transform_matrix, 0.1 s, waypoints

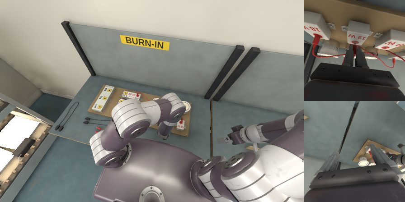R 283 -326 263, 17 12 -98, -58 82 1, 94. L 394 7 82, 71 -1 -70, 1 100 0, 13. Base. Camera 9 16 896, 52 14 -84, 25 -97 0
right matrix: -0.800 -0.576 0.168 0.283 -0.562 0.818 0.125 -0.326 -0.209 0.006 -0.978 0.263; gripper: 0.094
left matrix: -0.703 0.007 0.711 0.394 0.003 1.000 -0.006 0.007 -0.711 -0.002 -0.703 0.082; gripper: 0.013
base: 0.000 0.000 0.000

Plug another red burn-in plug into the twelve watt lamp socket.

right matrix: -0.802 -0.573 0.170 0.283 -0.557 0.819 0.134 -0.326 -0.216 0.012 -0.976 0.263
left matrix: -0.712 0.012 0.702 0.394 0.005 1.000 -0.012 0.006 -0.702 -0.005 -0.712 0.074; gripper: 0.000
base: 0.000 -0.001 0.000
